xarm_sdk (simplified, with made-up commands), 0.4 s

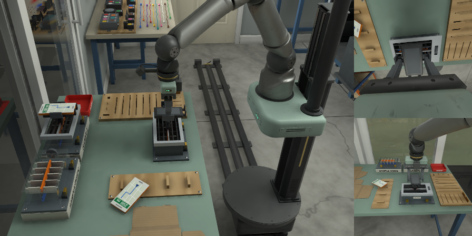R 521 288 1002, 0 0 -100, 0 -100 0, 60. Base. Camera 571 1276 1674, -7 -81 -58, -100 8 1
arm.set_servo_cartesian([520.5, 288.0, 1002.5, -180.0, -0.2, -0.2])
arm.set_gripper_position(465)
base.move(0.0, 0.0, 0.0)

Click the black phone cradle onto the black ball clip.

arm.set_servo_cartesian([520.7, 287.6, 997.1, -180.0, -0.2, -0.2])
arm.set_gripper_position(493)
